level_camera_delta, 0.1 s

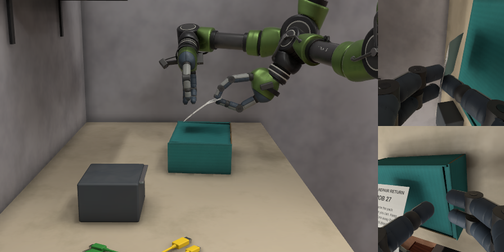R 0 221 1297, 3 87 -50, 11 49 86, 13, tips 0 -16 145, 12 14 147, -12 15 147. L 83 201 1174, -96 29 -3, 29 96 -2, 0, tips 0 8 145, 12 -5 146, -12 -8 146. Base. Camera 363, 0 23 97, 100 0 0

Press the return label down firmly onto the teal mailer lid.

R499501482500500500501t500500501i500500500m500500500 L496512502509499497500t500497499i500503499m500502499 B500500500
